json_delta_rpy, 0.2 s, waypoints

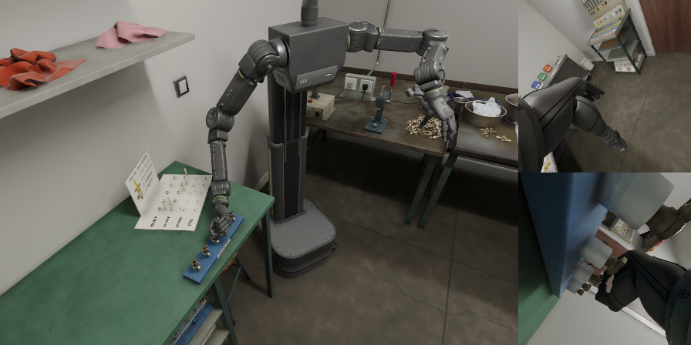R 379 -592 75, 48 -86 -18, 87 49 0, 0, tips 15 32 90, 17 45 91, 5 37 55, -9 35 50, -18 34 45. L 524 221 316, 0 0 -100, -100 0 0, 81, tips 13 10 103, 18 -89 104, 3 -90 105, -11 -90 102, -24 -88 86. Base. Camera 1047 -675 880, -71 30 -64, 44 90 -6

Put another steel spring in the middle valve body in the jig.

{"right": {"position": {"x": 0.0, "y": -0.4, "z": -2.7}, "rotation": {"roll": 0.1, "pitch": 0.0, "yaw": 0.0}, "thumb": {"thumb_x": 0.1, "thumb_y": 2.4, "thumb_z": -1.2}, "index": {"index_x": 0.4, "index_y": -3.7, "index_z": -2.5}, "middle": {"middle_x": 0.0, "middle_y": 0.0, "middle_z": -0.1}, "ring": {"ring_x": -0.2, "ring_y": 0.2, "ring_z": -0.3}, "little": {"little_x": 0.3, "little_y": 0.0, "little_z": 0.0}}, "left": {"position": {"x": -0.1, "y": 0.0, "z": 0.1}}, "base": {"forward": 0.0, "left": 0.1, "turn_left": 0.0}}
